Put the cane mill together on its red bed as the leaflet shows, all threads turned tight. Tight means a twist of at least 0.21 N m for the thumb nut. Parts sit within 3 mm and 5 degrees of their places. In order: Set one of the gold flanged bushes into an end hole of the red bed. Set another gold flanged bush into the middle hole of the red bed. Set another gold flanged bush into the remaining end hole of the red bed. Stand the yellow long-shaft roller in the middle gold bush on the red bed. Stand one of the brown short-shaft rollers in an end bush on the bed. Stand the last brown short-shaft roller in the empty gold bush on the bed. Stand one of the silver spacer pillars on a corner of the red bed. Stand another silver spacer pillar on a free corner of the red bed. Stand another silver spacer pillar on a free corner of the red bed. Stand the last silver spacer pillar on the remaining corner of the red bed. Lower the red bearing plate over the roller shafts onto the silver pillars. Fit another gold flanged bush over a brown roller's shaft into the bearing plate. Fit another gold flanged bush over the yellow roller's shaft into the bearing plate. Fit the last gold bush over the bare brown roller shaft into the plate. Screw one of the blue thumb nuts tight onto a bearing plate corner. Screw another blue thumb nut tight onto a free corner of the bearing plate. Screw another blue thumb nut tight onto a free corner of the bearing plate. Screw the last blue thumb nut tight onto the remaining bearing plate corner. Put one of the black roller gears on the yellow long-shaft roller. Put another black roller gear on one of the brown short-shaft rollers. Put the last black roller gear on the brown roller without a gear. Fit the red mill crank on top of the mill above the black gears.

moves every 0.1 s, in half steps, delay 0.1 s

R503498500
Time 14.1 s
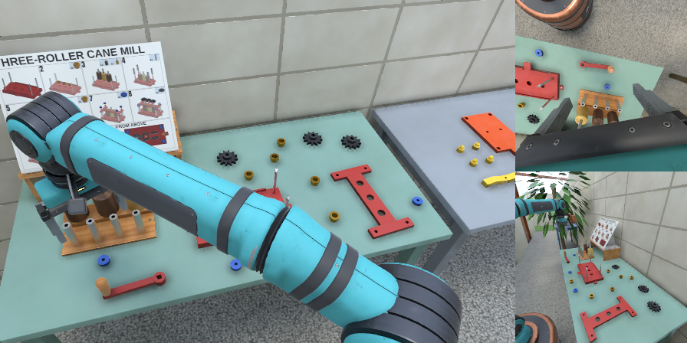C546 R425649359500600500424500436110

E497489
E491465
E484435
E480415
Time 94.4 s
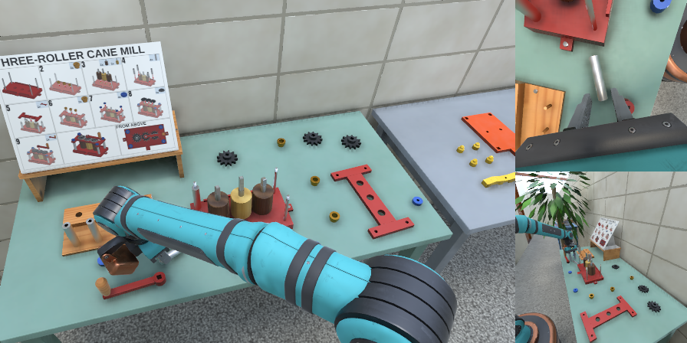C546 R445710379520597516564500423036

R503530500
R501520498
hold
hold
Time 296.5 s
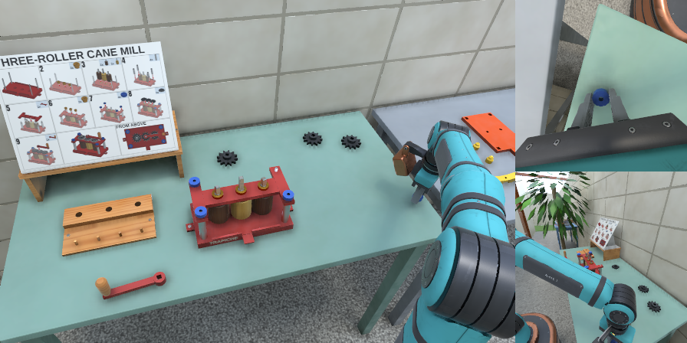C546 R625710432500600500435500424028

R374422501501424502500
R359436499501410502500
R354446500501402502500
R355456500501398502500
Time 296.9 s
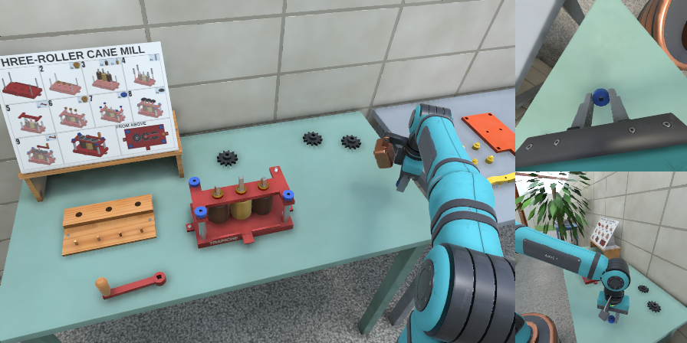C546 R604697433500600500476500403028

R358462502498396502500
R362468501498396502500
R363470501500394502500
R363470501499394502500
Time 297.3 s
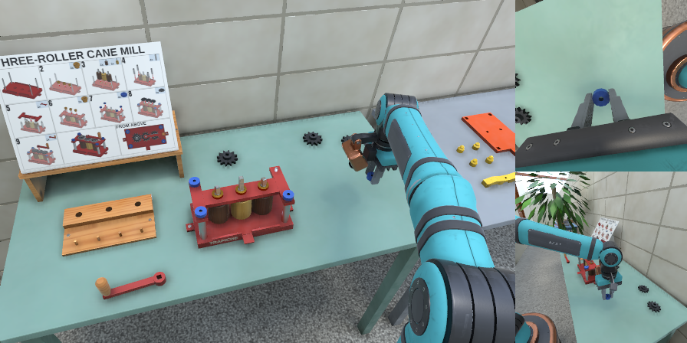C546 R584691433500600500527500404028

R359468501502394501500
R354468501500396500500
R348466500500396500500
R341466501498400501500
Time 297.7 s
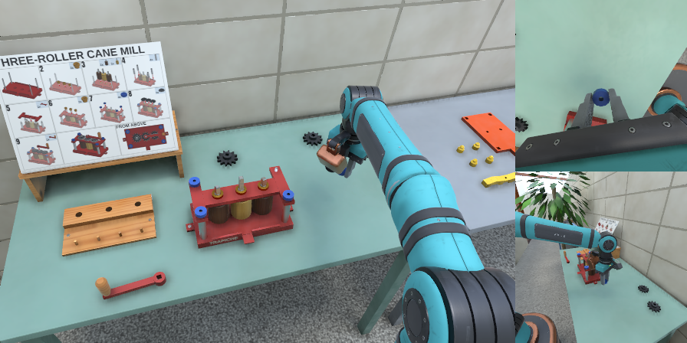C546 R561687434500600500576500435028

R334468502499406503500
R339474500499420503500
R351482501501436502500
R383496501500460502500
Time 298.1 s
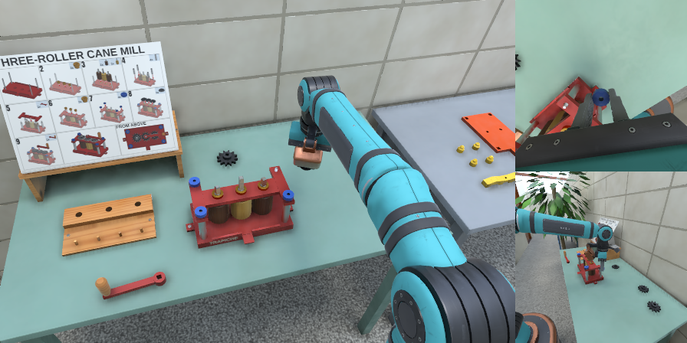C546 R535682434500600499599499484028

R414508500
R450510499
hold
hold
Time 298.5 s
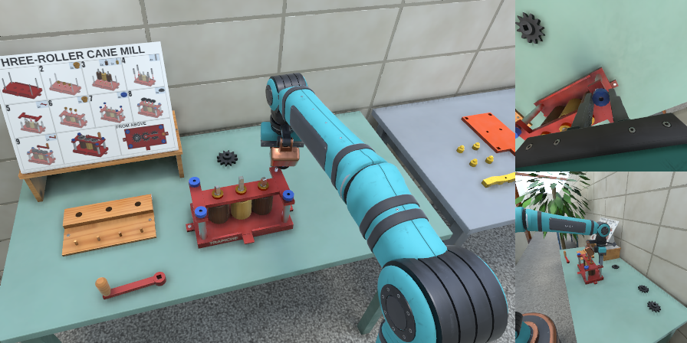C546 R519682434500600500600500501028

hold
hold
R500500498
R500504498500498500500
R500508498
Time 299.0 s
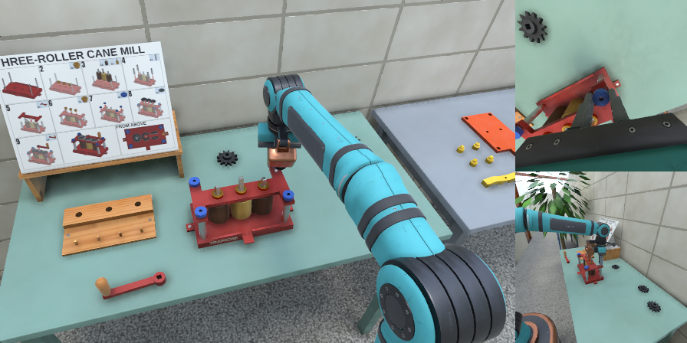C546 R518683435500600499600500501028

R500510498
R500510498
R500510496
R500508496
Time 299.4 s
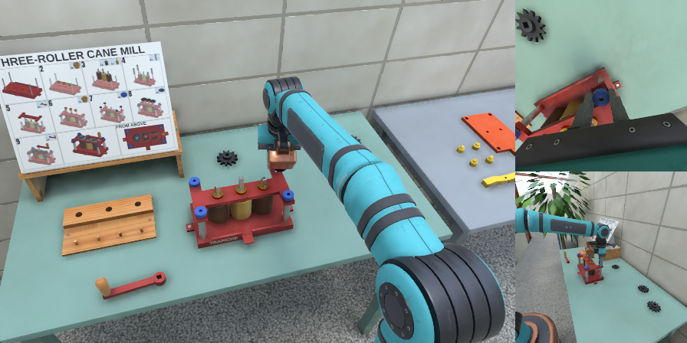C546 R518684435500600499600500502028

hold
hold
R500498498502524500500
R500498498502550500500
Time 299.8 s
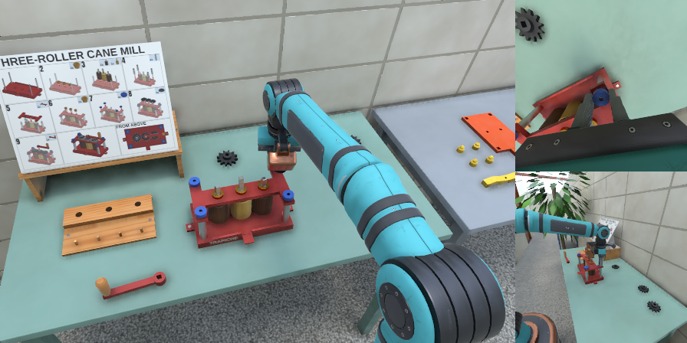C546 R518685434500600499600500502028

R500498498500588500500
R500498498500616500500
R500498498500636500500
R499498498502642499500
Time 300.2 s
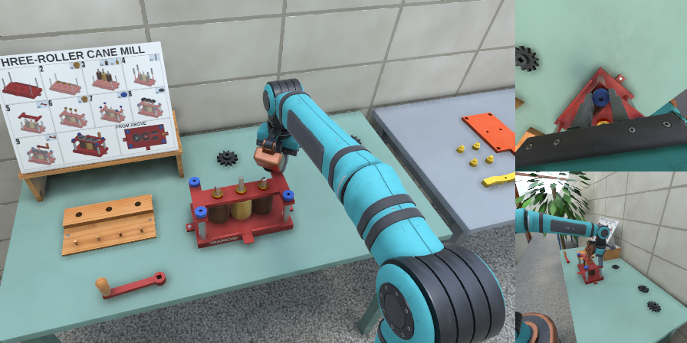C546 R518685434500600499589500454028

R499498498502646499500
R500498497500646500500
R499498497500646500500
R501498498500646500500
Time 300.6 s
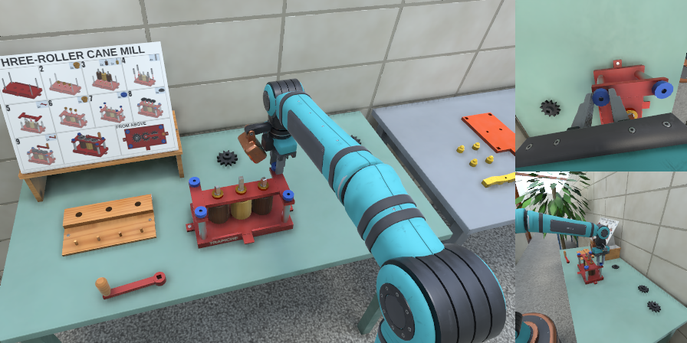C546 R518686434499600500527500404028

R500498498500646500500
R500498498500648500500
R500498498500646498500
R499498498499646498500
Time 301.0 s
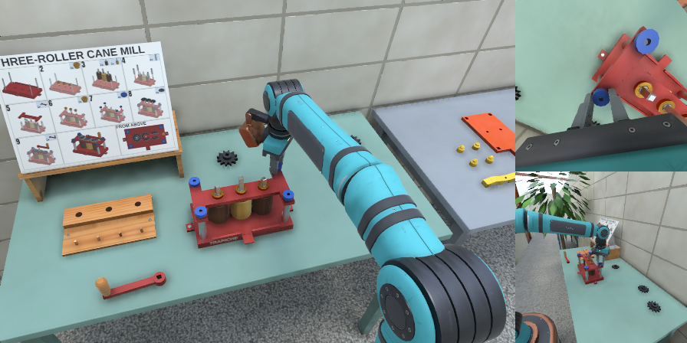C546 R518686434500600500448500415028

R500498497500646500500
R500498497500646500500
R499498497500646500500
R499498497500646500500
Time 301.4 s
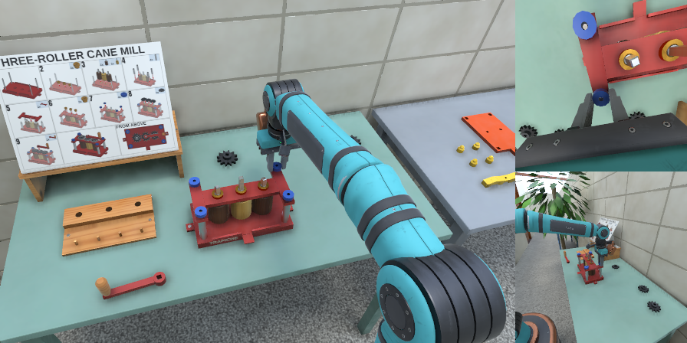C546 R518686435500600500402500481028

R500498498500648500500
R500498498500648500500
R499498498500648500500
R499500498500646500500
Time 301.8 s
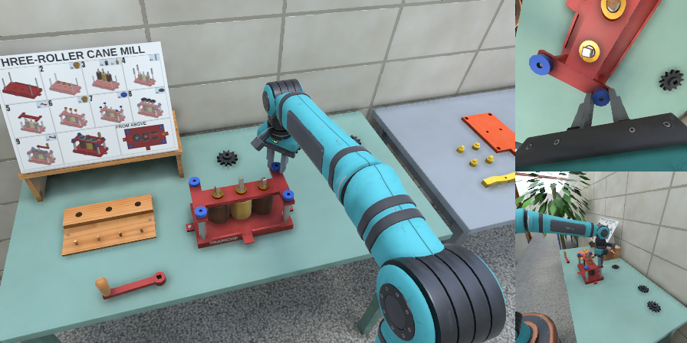C546 R518686435500600500420500559028

R500500497500646500500
R500500497500646500500
R499500497500646500500
R498500498500646500500
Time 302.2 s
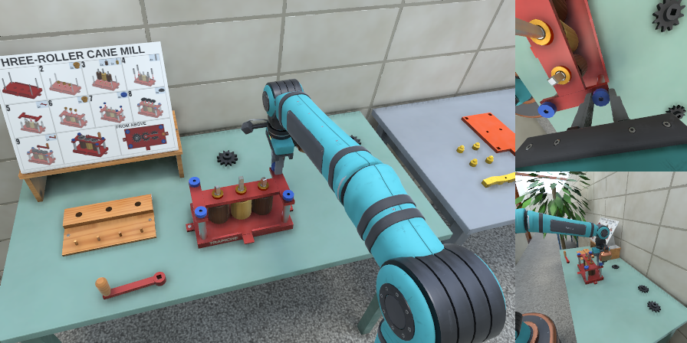C546 R518686434500600500489500599028

R500500498500646500500
R500500498500644500500
R499500498500624500500
R499498498500598500500
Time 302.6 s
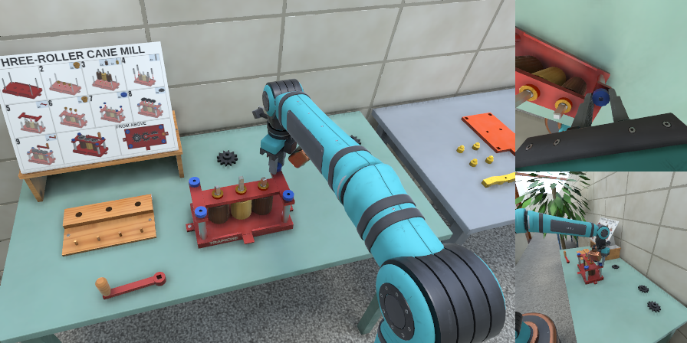C546 R518686434500600500565500576028

R500498497500560500500
R500498497500532500500
hold
hold
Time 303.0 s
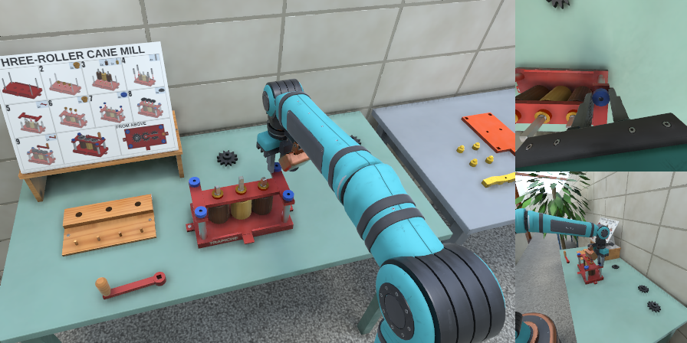C546 R518686434500600500587500549028

hold
hold
R499498497500478500510
R499500497500452500509
R499500497500416500500
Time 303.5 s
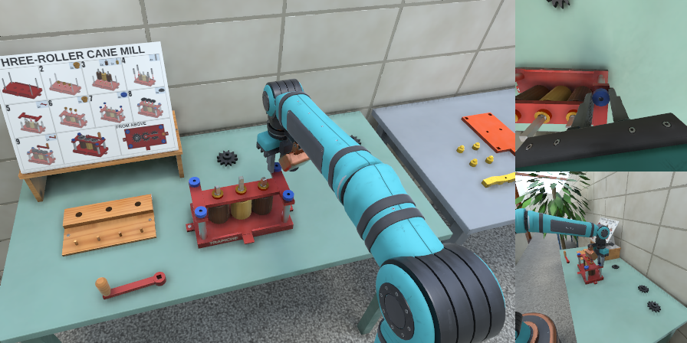C546 R518686434500600500585500553037

R499498497500390500500
R500496497502372501500
R500496497501366502500
R501496497500362500500
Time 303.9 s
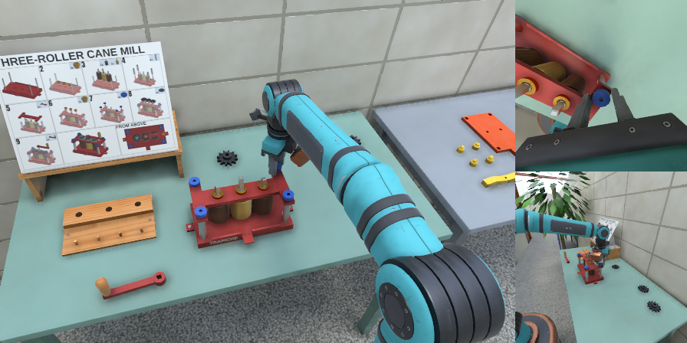C546 R518686434500600500540500592037

R499498498500362500500
R500498498502362500500
R500498498502362500500
R501496498502362501500
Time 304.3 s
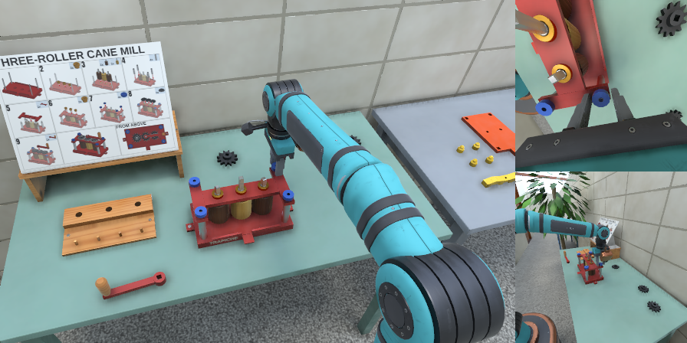C546 R518686435500600500464500593037

R501498498500362500500
R500498497500362500500
R500498497500362500500
R501496497500362500500
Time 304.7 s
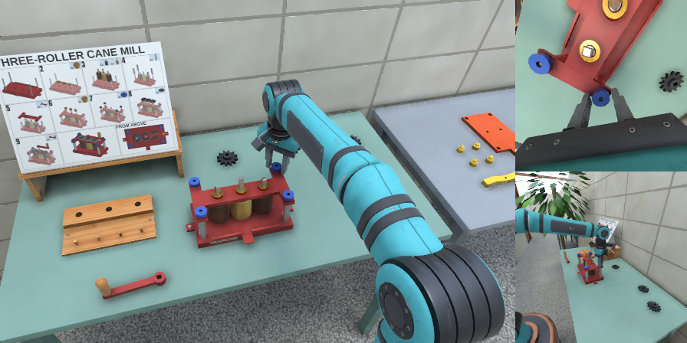C546 R518686435500600500409500540037

R499496498500362500500
R500498498500362500500
R500498498500362502500
R501498496499362502500
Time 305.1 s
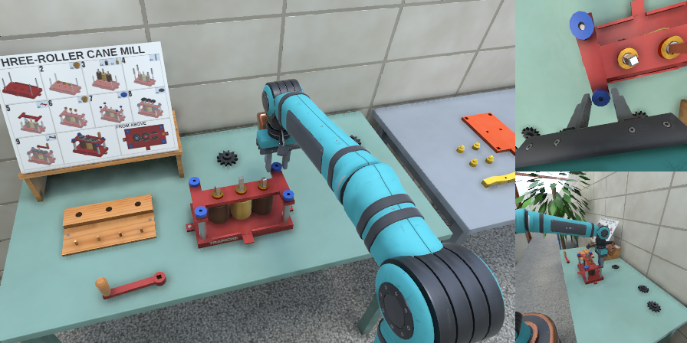C546 R518686435500600500407500464037

R499496497502362501500
R500496497502362501500
R500496497500362500500
R501498497500362500500
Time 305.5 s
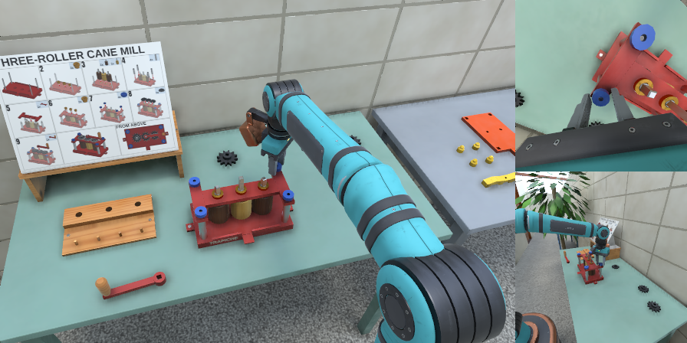C546 R518686434500600500459500409037

R499498498500362500500
R500498498500362500500
R500498498500362500500
R501498498500362500500
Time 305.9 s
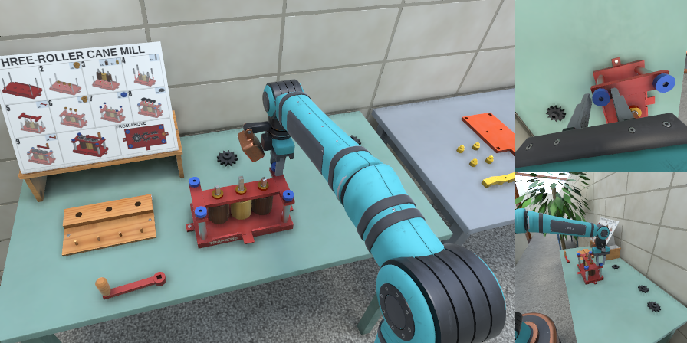C546 R518686434500600500535500406037

R499498497500360500500
R500498497500360500500
R500496497500364500500
R501496497500384500500
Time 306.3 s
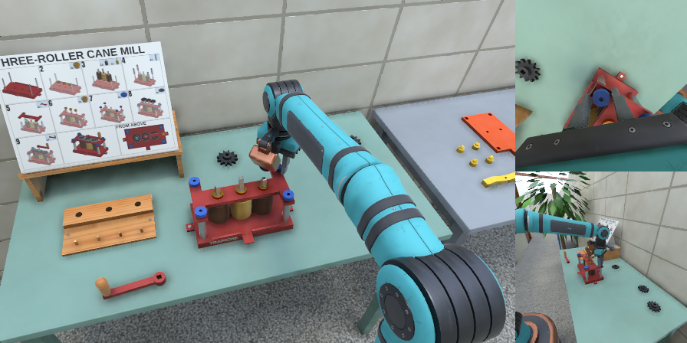C546 R518686434500600500591500459037

R499496498500412500463
R500498498500466498500
R500498498500522498500
R500498498500578500500
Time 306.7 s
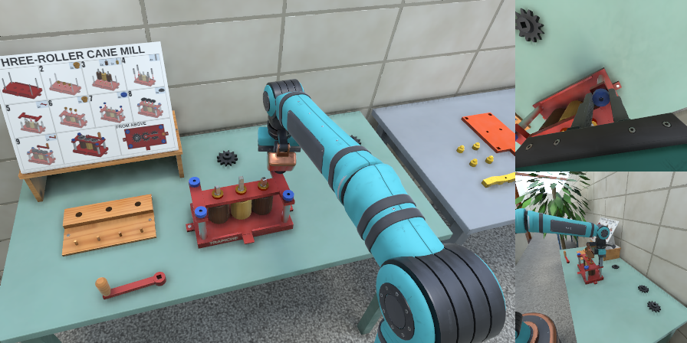C546 R518686434500600500600500501028

R500498498500616500500
R500498498500636500500
R499498498500644500500
R499498498500646500500
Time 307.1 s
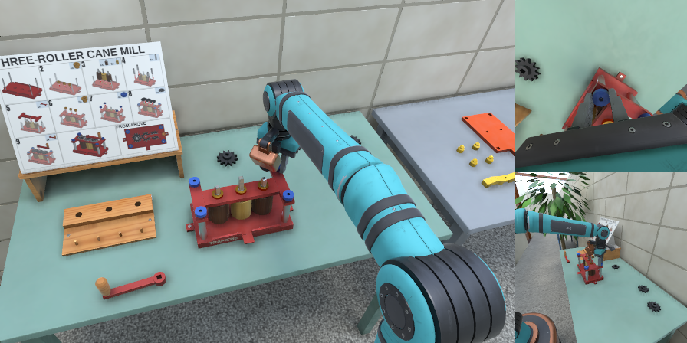C546 R518686434500600500582500442028

R500498497500648500500
R500498497500648500500
R499498497500648500500
R499498498500648500500
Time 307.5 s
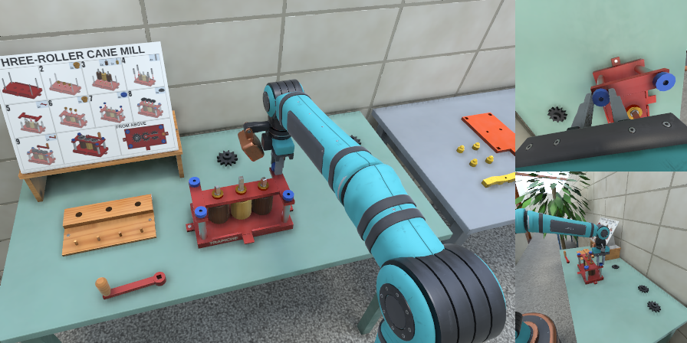C546 R518686434500600500512500401028

R500498498500648500500
R500498498500650500500
R499498498500650500500
R499498498500648500500
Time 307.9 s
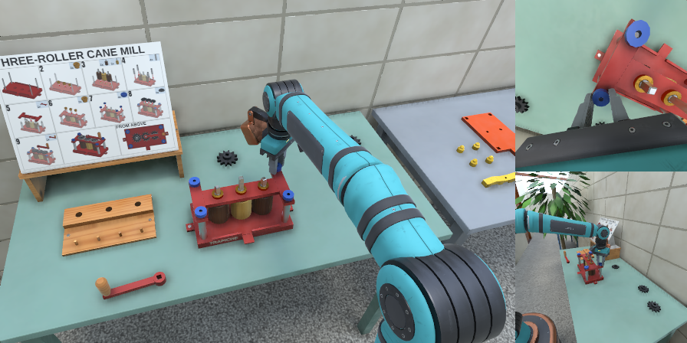C546 R518686434500600500434500425028

R500498497500648500500
R499498497500648500500
R499498497500648500500
R500498498500648500500
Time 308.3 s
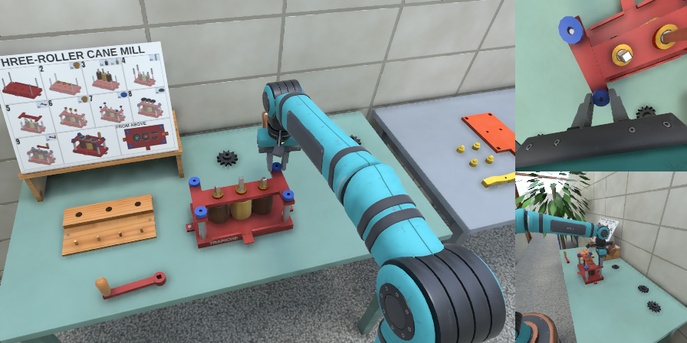C546 R518686434500600500400500498028

R500498498500648500500
R499498498500648500500
R499498498500648500500
R500498497500648500500
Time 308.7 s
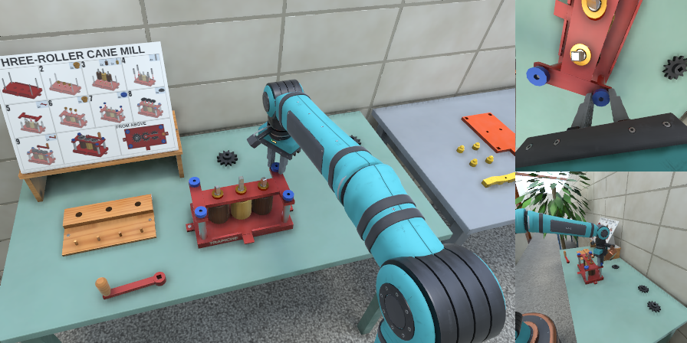C546 R518686434500600500432500573028

R500498497500648500500
R499498497500648500500
R499498498500650500500
R500498498500650500500
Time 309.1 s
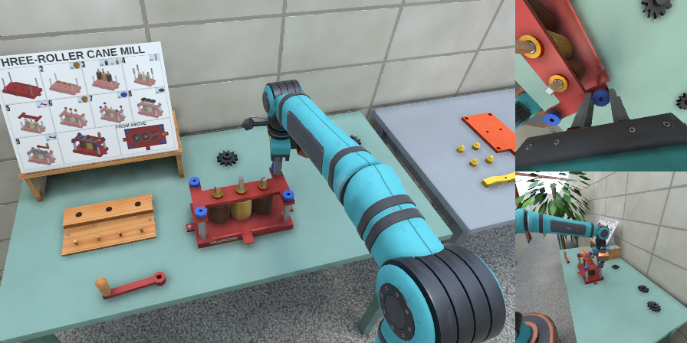C546 R518686434500600500508500600028

R500498498500642500500
R499498498500602500500
R499498498500556500500
hold
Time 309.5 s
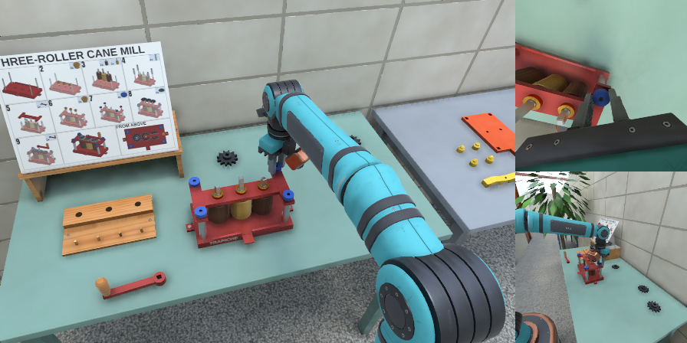C546 R518686434500600500572500569028

hold
hold
hold
R500498497500522500500
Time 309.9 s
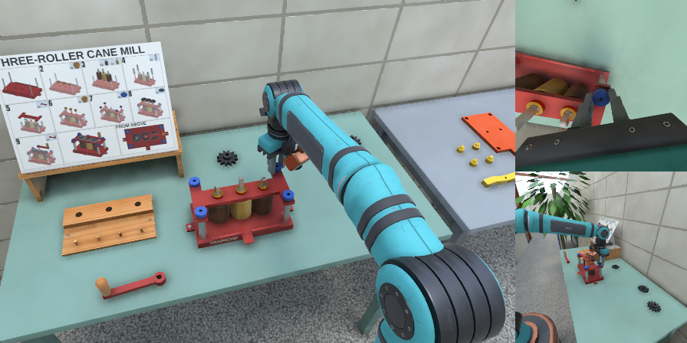C546 R518686434500600500576500566028

R500498497500542500500
R500498497500542500500
hold
hold
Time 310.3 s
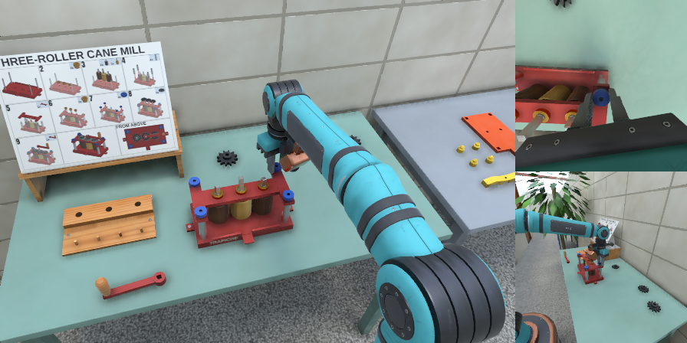C546 R518686434500600500586500551028

hold
hold
R499498497500476500510
R499498497500450500509
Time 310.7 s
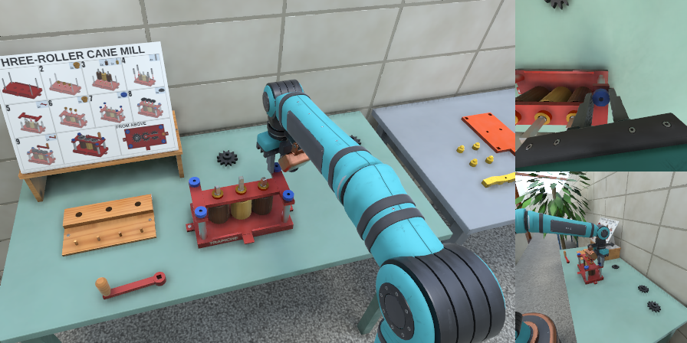C546 R518686434500600500587500549028

R499498497500412500500
R500498497500384500500
R500498497500364500500
R500498497500354500500
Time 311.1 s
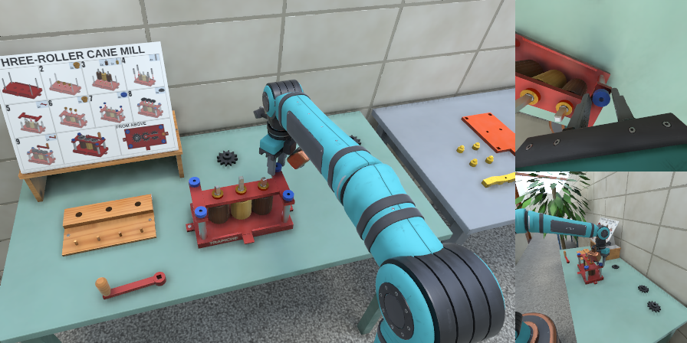C546 R518686434500600500554500584037

R501496497500352500500
R499496498502352499500
R500496498502352500500
R500498498502352500500
